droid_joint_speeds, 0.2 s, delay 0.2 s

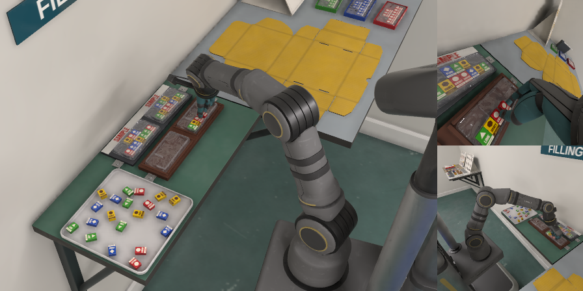R joints 20 21 -17 94 -18 50 76, 437 -304 832, 16 17 -97, -13 -97 -19, 4, tips 13 28 104, 13 53 105, 6 37 56. Torso joints 374. Base. Camera 72 717 1829, 21 -66 -72, -95 -31 1

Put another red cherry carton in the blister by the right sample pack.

[-0.01, 0.00, -0.01, 0.00, -0.02, 0.00, 0.02, 0.93, 0.000, -0.016, 0.002, -0.002, 0.024, 0.003, 0.000, 0.000, 0.000, 0.000, 0.000, 0.000, 0.00]
